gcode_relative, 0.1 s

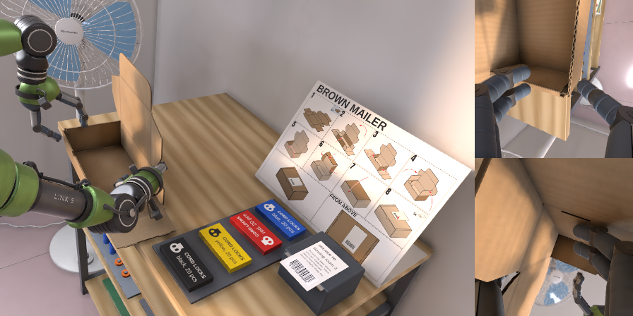R 558 -27 817, 41 77 -48, -88 20 -44, 45, tips 0 -32 146, 12 30 147, -12 30 147. L 475 177 862, 47 -19 -86, -85 18 -50, 55, tips 0 37 145, 12 -35 147, -12 -35 147. Base. Camera 146 -711 1433, 61 57 -56, 74 -65 15

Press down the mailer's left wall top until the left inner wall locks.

T1 G91 G1 X0.0 Y0.0 Z0.0 A0.0 B0.0 C0.0 S50.7
T2 G91 G1 X0.0 Y0.0 Z0.0 A0.0 B0.0 C0.0 S41.5
T2 M100 (thumb) 0.0 -7.9 -2.0
T2 M100 (index) 0.0 7.0 -1.0
T2 M100 (middle) 0.0 6.9 -1.0
